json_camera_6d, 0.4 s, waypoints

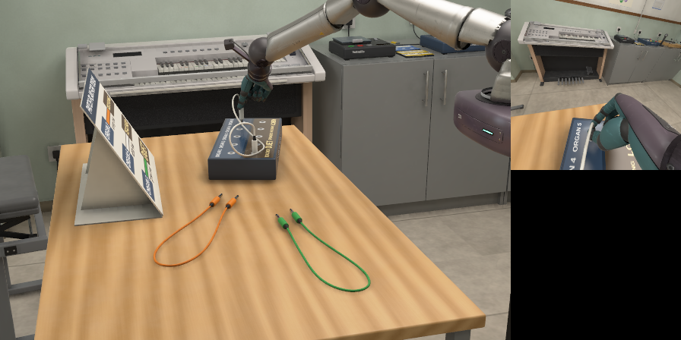R -38 -191 2032, -41 79 45, 34 -33 88, 0, tips 16 37 124, 16 54 125, 6 44 70, -10 40 61, -21 40 56. Base. Camera 615, -3 -94 -34
{"arm": {"position": [-0.038, -0.191, 2.032], "rotation": [-0.845, -0.516, 0.139, 0.345, -0.328, 0.880], "gripper": 0.000, "thumb": [0.016, 0.037, 0.124], "index": [0.016, 0.054, 0.125], "middle": [0.006, 0.044, 0.070], "ring": [-0.010, 0.040, 0.061], "little": [-0.021, 0.040, 0.056]}, "base": [0.000, 0.000, 0.000]}

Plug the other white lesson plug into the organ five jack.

{"arm": {"position": [-0.037, -0.168, 2.039], "rotation": [-0.847, -0.511, 0.143, 0.345, -0.325, 0.881], "gripper": 0.000, "thumb": [0.016, 0.051, 0.119], "index": [0.019, 0.040, 0.119], "middle": [0.006, 0.044, 0.066], "ring": [-0.009, 0.040, 0.058], "little": [-0.021, 0.041, 0.053]}, "base": [0.000, 0.000, 0.000]}
